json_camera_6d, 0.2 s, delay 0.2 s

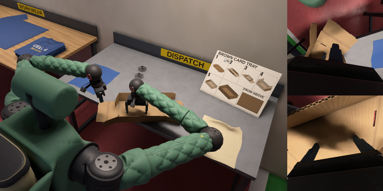R -44 102 1468, -2 75 66, -100 -3 1, 110. L -252 28 1376, 7 73 68, -39 -61 69, 0. Base. Camera 1054, 2 -76 -65
{"right": {"position": [-0.044, 0.102, 1.468], "rotation": [-0.032, 0.655, -0.755, -0.999, -0.035, 0.013], "gripper": 0.110}, "left": {"position": [-0.252, 0.028, 1.376], "rotation": [-0.916, 0.318, -0.244, -0.395, -0.609, 0.688], "gripper": 0.000}, "base": [0.000, 0.000, 0.000]}

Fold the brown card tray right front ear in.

{"right": {"position": [-0.057, 0.112, 1.469], "rotation": [-0.325, 0.616, -0.718, -0.946, -0.225, 0.235], "gripper": 0.110}, "left": {"position": [-0.260, 0.027, 1.382], "rotation": [-0.794, 0.432, -0.428, -0.607, -0.528, 0.594], "gripper": 0.000}, "base": [0.000, 0.000, 0.000]}
